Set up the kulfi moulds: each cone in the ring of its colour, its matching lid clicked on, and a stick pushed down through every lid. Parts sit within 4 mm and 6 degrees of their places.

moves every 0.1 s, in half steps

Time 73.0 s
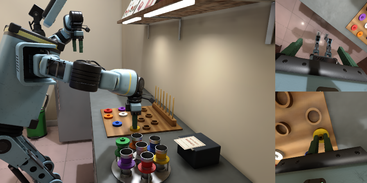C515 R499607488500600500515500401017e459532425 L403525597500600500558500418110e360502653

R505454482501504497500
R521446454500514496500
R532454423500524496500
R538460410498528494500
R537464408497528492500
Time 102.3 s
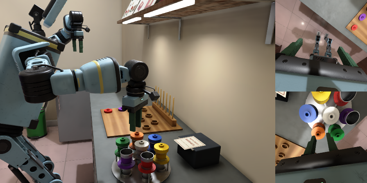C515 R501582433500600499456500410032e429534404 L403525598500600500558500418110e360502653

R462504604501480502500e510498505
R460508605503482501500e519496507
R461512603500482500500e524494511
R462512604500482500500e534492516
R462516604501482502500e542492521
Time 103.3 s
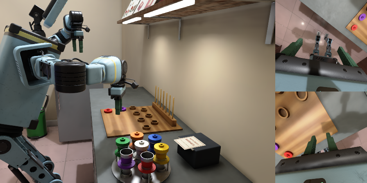C515 R480588487500600499488499401032e451530417 L403525597500600500558500418110e360503653

R461514603500482500500e573484570
R462514602502482499500
R464514601502480499500
R462516602500480500500
R462514602500482500500
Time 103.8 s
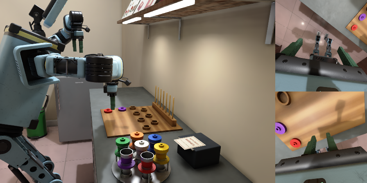C515 R468593517500600499508499400032e470527441 L403525597500600500558500418110e360503653

R461514603501482502500e548496609
R461516603501482502500e539496610
R463514599502482499500e528500612
R470516583502484499500
R479516560500488500500
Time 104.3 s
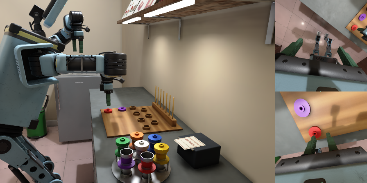C515 R458597544500600500524500403032e479527471 L403525598500600500558500418110e360503653

R488508534
hold
hold
hold
hold
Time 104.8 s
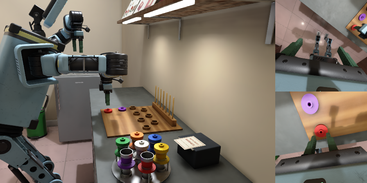C515 R457598548500600500526500404032e480528476 L403525597500600500558500418110e360503653

hold
R502520499
R502538499
R502544499
R501540502500498500468
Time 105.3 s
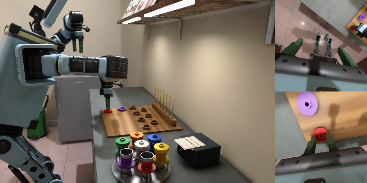C515 R457606548500600500526500404032e480532476 L403525598500600500558500418110e360503653

R500526500
R500510500
hold
hold
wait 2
R504480491500502500500
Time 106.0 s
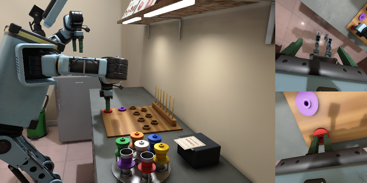C515 R457607548500600500527500404016e480533477 L403525597500600500558500418110e360503653

R508456476500504500500
R523456446501510497500e493470436
R534470415500514496500
R539476400498516497500
R542478398498518497500
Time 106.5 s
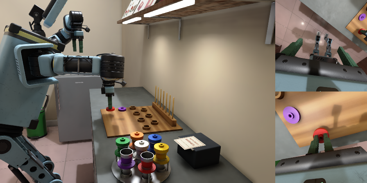C515 R464598531502600500518499402016e476528457 L403525597500600500558500418110e360503653

R541480401500518496500
R541480401498516497500
R541478401498516497500
R541480401500518496500
R541480401500518496500
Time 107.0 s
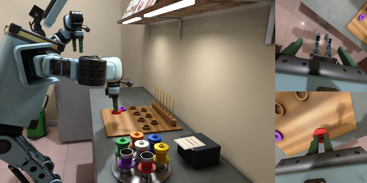C515 R474593507505600499503499400016e461529428 L403525597500600500558500418110e360503653

R541480401498516497500
R540480399498516497500
R540480399498518497500
R541478401500518496500e438514454
R541480401500518496500e443518462 Le503504501
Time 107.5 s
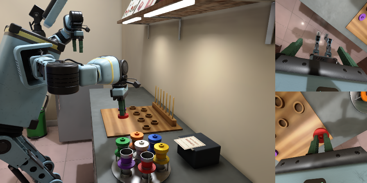C515 R487587476509600497485498401016e442531411 L403525598500600500558500418110e360503653

R541480401500516496500e448514469
R541478401497516495500e458508474
R542482398498518497500e462510481
R543482400500518496500e470510486
R541486401500516496500e476508489
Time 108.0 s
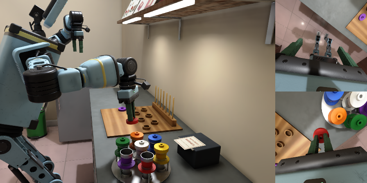C515 R498581449512599495469499405016e430535405 L403525598500600500558500418110e360503653

R540490399497516495500e483504492
R542496398497518495500e490502495
R544498397500518496500e496500498
R542498398500518496500e503500501
R543498402497516495500e509498504
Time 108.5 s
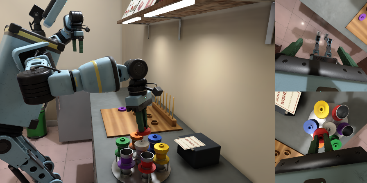C515 R509579423514599493455500411016e428535404 L403525598500600500558500418110e360503653

R535500417498514497500e513496506
R526500436498510497500e512496504
R516500466498506497500
hold
hold
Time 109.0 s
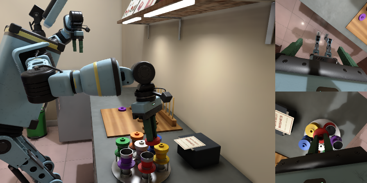C515 R516579406516598490447500415016e430535405 L403525597500600500558500418110e360503653

hold
R483510480
R468518461
R472522463
R486522481
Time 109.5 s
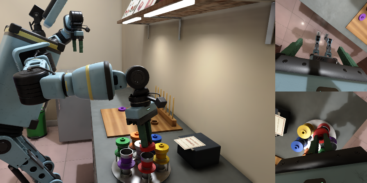C515 R511582400516598490447500415016e425536403 L403525597500600500558500418110e360503653

R496522493
R501518497
R505510497
R508504495501500502500
R508504495506500510500
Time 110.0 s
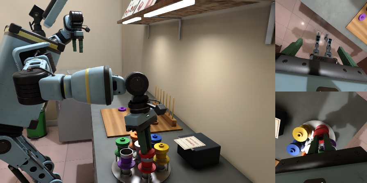C515 R511586399516598490447500415016e425535403 L403525597500600500558500418110e360503653

R505506497511500517500
R501506502513500520500
R497508502513500520500
R497512502507500512500
R498514501
